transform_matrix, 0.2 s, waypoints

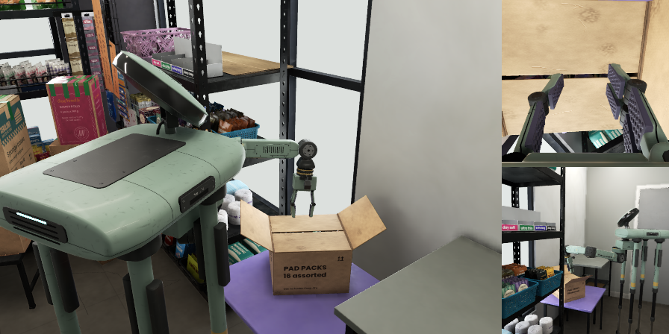R 705 -143 845, -21 -4 -98, -48 88 7, 56. Base. Camera -600 -632 1641, 81 44 -40, 47 -88 -2
matrix: -0.854 -0.477 -0.206 0.705 -0.481 0.876 -0.035 -0.143 0.197 0.069 -0.978 0.845; gripper: 0.056
base: 0.000 0.000 0.000

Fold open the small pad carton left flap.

matrix: -0.850 -0.485 -0.207 0.722 -0.475 0.875 -0.098 -0.182 0.229 0.015 -0.973 0.824
